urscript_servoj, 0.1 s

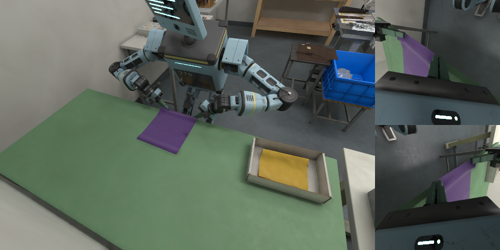R joints 79 58 -62 139 82 -56 -110, 346 -88 11, 0 71 -70, 0 70 71, 2. L joints 83 67 -66 138 91 -51 -119, 347 125 13, -1 -71 -70, 0 70 -71, 2. Torso joints 334. Base. Camera 1038 417 751, -60 -31 -73, -41 91 -5
servoj([1.3821, 1.0123, -1.0898, 2.4177, 1.4366, -0.9725, -1.9215]) # right
rq_move(251) # right
servoj([1.4462, 1.1623, -1.1526, 2.4090, 1.5942, -0.8963, -2.0754]) # left
rq_move(251) # left
set_torso([0.334])
set_base([0.000, 0.000, 0.0000])

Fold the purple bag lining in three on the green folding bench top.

servoj([1.3774, 1.0268, -1.0718, 2.4048, 1.4801, -0.9605, -1.8952]) # right
rq_move(255) # right
servoj([1.4413, 1.1792, -1.1375, 2.3990, 1.6403, -0.8816, -2.0554]) # left
rq_move(254) # left
